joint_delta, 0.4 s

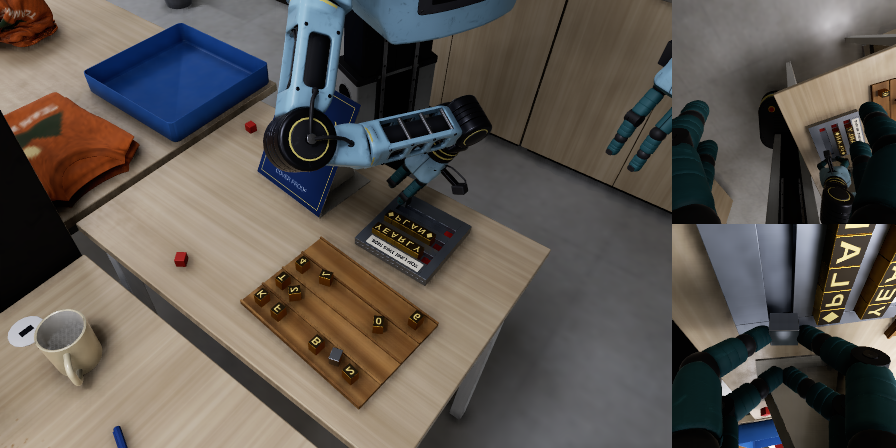R joints 41 36 -92 120 -121 102 -22, 183 -139 64, -34 -29 -89, 38 -91 15, 16, tips 19 -16 131, 19 17 131, -19 5 127, -19 -7 128. L joints 93 16 -78 77 -90 103 -29, 511 38 360, 0 0 -100, 0 -100 0, 112, tips 19 66 131, 19 -66 131, -19 -66 131, -19 66 131. Torso joints 746. Base. Camera 811 -626 836, -59 32 -75, 47 88 0

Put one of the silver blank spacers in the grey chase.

R490500490479485474484485t500511496i500481492m500493497r500506497 B500500500
